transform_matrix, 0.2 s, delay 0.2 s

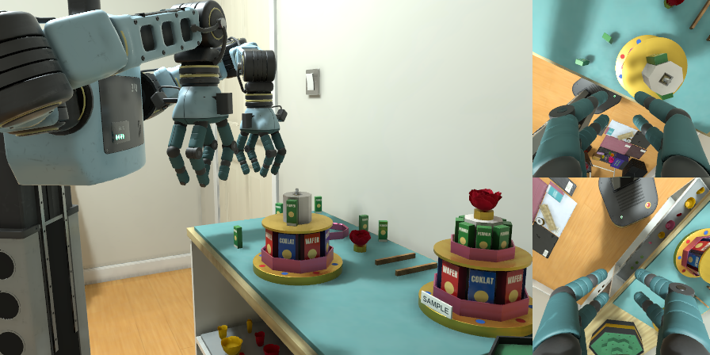R 326 -203 277, 0 0 -100, 36 93 0, 35, tips 19 -26 131, 19 25 131, -19 26 131, -19 -26 131. L 375 108 235, 0 0 -100, 83 -56 0, 34, tips 18 25 131, 19 -25 131, -19 -25 131, -19 25 131. Base. Camera 503 -898 398, -11 98 -18, 99 11 -2
right matrix: -0.932 0.363 0.003 0.326 0.363 0.932 0.003 -0.203 -0.001 0.004 -1.000 0.277; gripper: 0.035; thumb: 0.019 -0.026 0.131; index: 0.019 0.025 0.131; middle: -0.019 0.026 0.131; ring: -0.019 -0.026 0.131
left matrix: 0.556 0.831 -0.003 0.375 0.831 -0.556 0.004 0.108 0.002 -0.005 -1.000 0.235; gripper: 0.034; thumb: 0.018 0.025 0.131; index: 0.019 -0.025 0.131; middle: -0.019 -0.025 0.131; ring: -0.019 0.025 0.131
base: 0.000 0.000 0.000

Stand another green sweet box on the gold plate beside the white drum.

right matrix: -0.932 0.363 0.001 0.327 0.363 0.932 0.004 -0.202 0.000 0.004 -1.000 0.277; thumb: 0.019 -0.025 0.131; ring: -0.019 -0.025 0.131
left matrix: 0.766 0.643 0.003 0.403 0.643 -0.766 0.001 0.183 0.003 0.001 -1.000 0.168; index: 0.019 -0.026 0.131; middle: -0.019 -0.024 0.131
